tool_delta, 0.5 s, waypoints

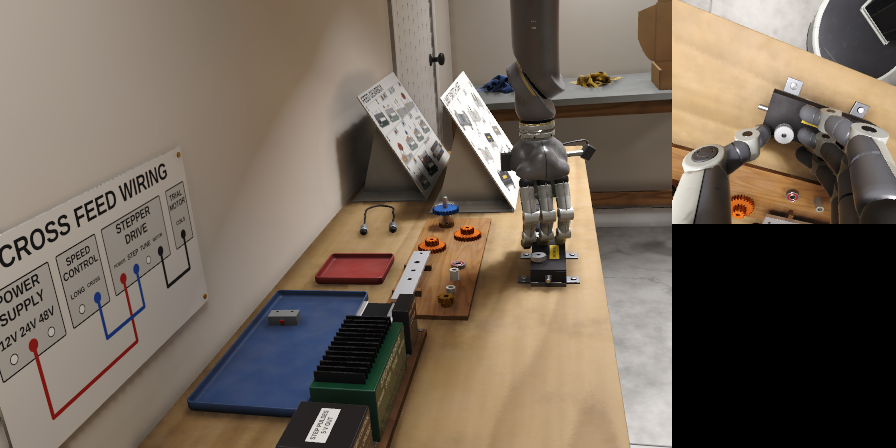R 324 465 1230, 0 100 0, 0 0 -100, 34, tips 0 -29 176, 30 28 178, 0 28 178, -30 27 178. Base. Camera 520, -4 32 95, 99 11 0

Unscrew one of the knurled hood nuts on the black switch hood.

R500500498500500491483t500513497i500494499m500494499r500494499 B500500500
